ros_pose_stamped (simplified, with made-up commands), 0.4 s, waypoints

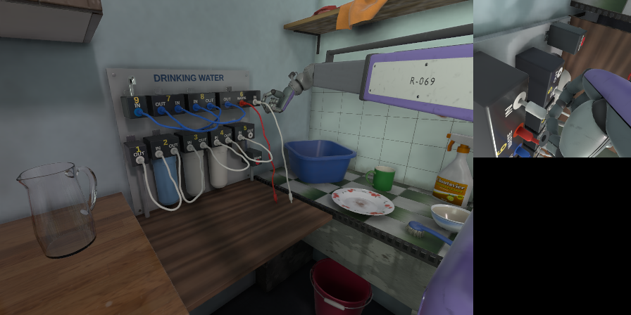R 819 -263 394, 48 88 1, 19 -9 -98, 0, tips 18 40 104, 20 54 104, 7 33 70, -8 29 64, -17 31 56. Base. Camera 128 370 462, 77 -56 -31, -60 -80 -3
pose: {position: {x: 0.8186, y: -0.2631, z: 0.3942}, orientation: {x: -0.696, y: 0.101, z: -0.247, w: 0.667}}
gripper: {position: 0.0000}
thumb: {thumb_x: 0.0183, thumb_y: 0.0403, thumb_z: 0.1036}
index: {index_x: 0.0200, index_y: 0.0542, index_z: 0.1036}
middle: {middle_x: 0.0074, middle_y: 0.0325, middle_z: 0.0696}
ring: {ring_x: -0.0082, ring_y: 0.0289, ring_z: 0.0637}
little: {little_x: -0.0172, little_y: 0.0313, little_z: 0.0558}
base: {forward: 0.0000, left: 0.0000, turn_left: 0.000}

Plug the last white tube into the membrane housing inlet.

pose: {position: {x: 0.8346, y: -0.2630, z: 0.3949}, orientation: {x: -0.695, y: 0.101, z: -0.247, w: 0.667}}
gripper: {position: 0.0003}
thumb: {thumb_x: 0.0193, thumb_y: 0.0542, thumb_z: 0.0946}
index: {index_x: 0.0220, index_y: 0.0411, index_z: 0.0925}
middle: {middle_x: 0.0075, middle_y: 0.0326, middle_z: 0.0696}
ring: {ring_x: -0.0086, ring_y: 0.0291, ring_z: 0.0626}
little: {little_x: -0.0166, little_y: 0.0312, little_z: 0.0567}
base: {forward: 0.0001, left: 0.0003, turn_left: 0.001}
